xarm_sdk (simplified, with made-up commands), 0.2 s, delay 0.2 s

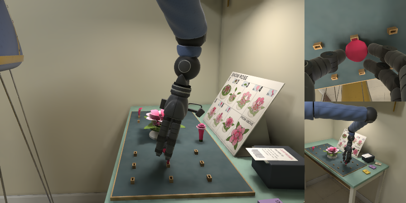R 651 -353 873, -25 4 -97, -49 -87 9, 33, tips 0 -28 176, 15 31 178, -15 26 178. Base. Camera 435 -926 1174, 28 93 -23, 96 -29 -2
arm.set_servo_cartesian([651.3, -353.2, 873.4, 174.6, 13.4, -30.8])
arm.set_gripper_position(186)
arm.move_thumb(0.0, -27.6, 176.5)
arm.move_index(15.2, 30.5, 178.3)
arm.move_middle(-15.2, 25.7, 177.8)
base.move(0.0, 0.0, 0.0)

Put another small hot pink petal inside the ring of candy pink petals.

arm.set_servo_cartesian([651.1, -353.3, 873.3, 174.5, 13.4, -30.8])
arm.set_gripper_position(81)
arm.move_thumb(0.0, -20.1, 174.2)
arm.move_index(15.2, 21.0, 176.1)
arm.move_middle(-15.2, 20.9, 176.3)
base.move(0.1, 0.0, 0.0)
